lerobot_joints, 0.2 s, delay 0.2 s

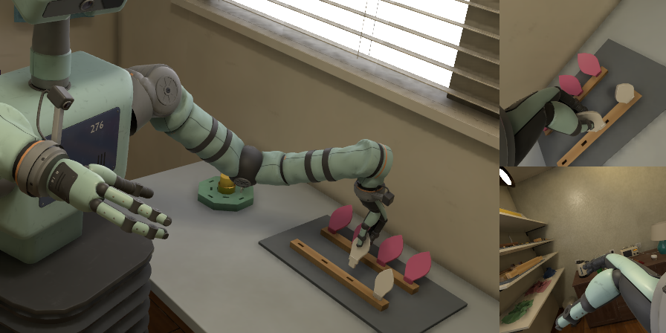R joints -2 107 37 136 70 -59 155, 442 -253 534, 67 64 -38, 73 -66 17, 81, tips 13 -10 103, 18 89 104, 3 90 105. L joints 26 41 12 85 79 -139 116, 458 479 116, -14 -41 -90, -28 -86 43, 2, tips 13 -32 105, 18 -46 106, 3 -47 106. Torso joints 284. Base. Camera 852 -786 937, -43 78 -46, 85 52 9
{"right_j1.pos": -2.3, "right_j2.pos": 107.2, "right_j3.pos": 37.3, "right_j4.pos": 136.3, "right_j5.pos": 70.0, "right_j6.pos": -59.1, "right_j7.pos": 155.5, "right_grip.pos": 100, "right_thumb_x.pos": 12.6, "right_thumb_y.pos": -10.3, "right_thumb_z.pos": 103.3, "right_index_x.pos": 17.8, "right_index_y.pos": 89.0, "right_index_z.pos": 104.3, "right_middle_x.pos": 3.4, "right_middle_y.pos": 89.6, "right_middle_z.pos": 105.3, "left_j1.pos": 25.8, "left_j2.pos": 41.0, "left_j3.pos": 11.7, "left_j4.pos": 85.0, "left_j5.pos": 79.2, "left_j6.pos": -139.3, "left_j7.pos": 115.8, "left_grip.pos": 3, "left_thumb_x.pos": 12.7, "left_thumb_y.pos": -32.0, "left_thumb_z.pos": 104.8, "left_index_x.pos": 18.0, "left_index_y.pos": -46.2, "left_index_z.pos": 106.0, "left_middle_x.pos": 3.4, "left_middle_y.pos": -47.2, "left_middle_z.pos": 105.5, "t1.pos": 284.1, "forward.pos": 0.0, "left.pos": 0.0, "turn_left.pos": 0.0}

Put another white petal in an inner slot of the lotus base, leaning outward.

{"right_j1.pos": -2.3, "right_j2.pos": 107.1, "right_j3.pos": 37.4, "right_j4.pos": 136.5, "right_j5.pos": 70.0, "right_j6.pos": -59.3, "right_j7.pos": 155.5, "right_grip.pos": 100, "right_thumb_x.pos": 12.6, "right_thumb_y.pos": -10.3, "right_thumb_z.pos": 103.3, "right_index_x.pos": 17.8, "right_index_y.pos": 89.0, "right_index_z.pos": 104.3, "right_middle_x.pos": 3.4, "right_middle_y.pos": 89.6, "right_middle_z.pos": 105.3, "left_j1.pos": 17.3, "left_j2.pos": 46.3, "left_j3.pos": 15.4, "left_j4.pos": 96.1, "left_j5.pos": 89.7, "left_j6.pos": -141.9, "left_j7.pos": 109.6, "left_grip.pos": 0, "left_thumb_x.pos": 13.3, "left_thumb_y.pos": -35.9, "left_thumb_z.pos": 103.6, "left_index_x.pos": 17.6, "left_index_y.pos": -43.8, "left_index_z.pos": 105.6, "left_middle_x.pos": 3.5, "left_middle_y.pos": -46.0, "left_middle_z.pos": 104.9, "t1.pos": 284.5, "forward.pos": 0.0, "left.pos": 0.0, "turn_left.pos": 0.0}
